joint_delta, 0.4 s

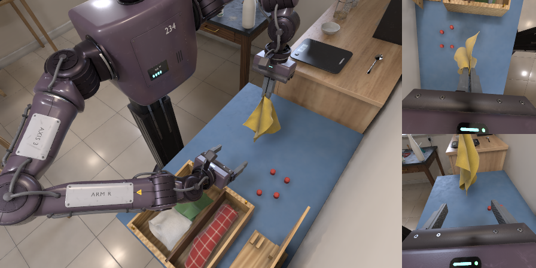R joints 76 56 -110 113 -14 25 51, 380 1 225, -9 90 -42, 100 10 0, 91. L joints 128 65 -113 135 -76 21 -103, 356 194 341, 2 -18 -98, -99 -10 0, 3. Torso joints 820. Base. Camera 651 -292 901, -48 34 -80, 69 72 -10

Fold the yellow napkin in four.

R500500500501500500500500 L562317431477492519591502 B500500500
